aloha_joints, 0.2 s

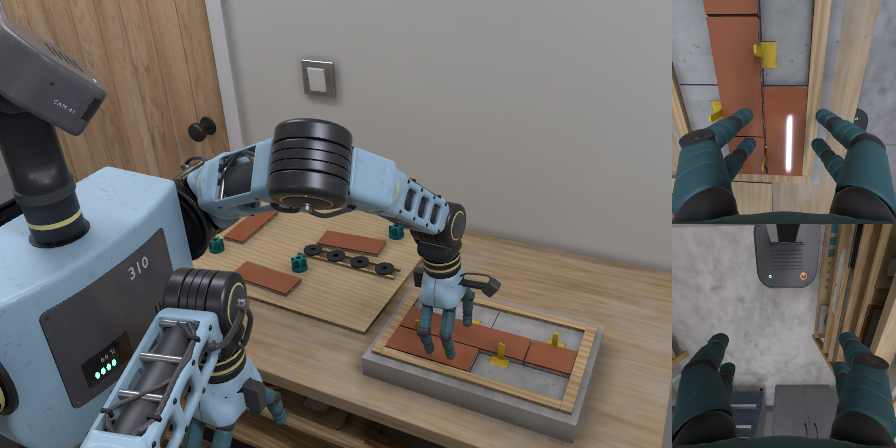R joints 91 23 -80 128 98 -98 15, 284 -21 211, 0 0 -100, 0 100 0, 112, tips 19 -66 131, 19 66 131, -19 66 131, -19 -66 131. L joints 123 -19 134 118 -102 -47 6, 395 403 94, 8 4 -100, 0 -100 -4, 65, tips 19 41 131, 19 -40 131, -19 -40 131, -19 40 131. Torso joints 748. Base. Camera 676 -406 832, -44 73 -52, 88 47 -7
[2.146, -0.339, 2.343, 2.060, -1.782, -0.818, 0.107, 0.58, 0.019, 0.041, 0.131, 0.019, -0.040, 0.131, -0.019, -0.040, 0.131, -0.019, 0.040, 0.131, 1.595, 0.407, -1.390, 2.231, 1.706, -1.708, 0.264, 1.00, 0.019, -0.066, 0.131, 0.019, 0.066, 0.131, -0.019, 0.066, 0.131, -0.019, -0.066, 0.131, 0.748, 0.000, 0.000, 0.000]

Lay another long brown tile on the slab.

[2.186, -0.284, 2.279, 2.103, -1.824, -0.843, 0.032, 0.58, 0.019, 0.041, 0.131, 0.019, -0.040, 0.131, -0.019, -0.040, 0.131, -0.019, 0.041, 0.131, 1.595, 0.405, -1.391, 2.229, 1.705, -1.708, 0.264, 1.00, 0.019, -0.066, 0.131, 0.019, 0.066, 0.131, -0.019, 0.066, 0.131, -0.019, -0.066, 0.131, 0.748, 0.000, 0.000, 0.000]
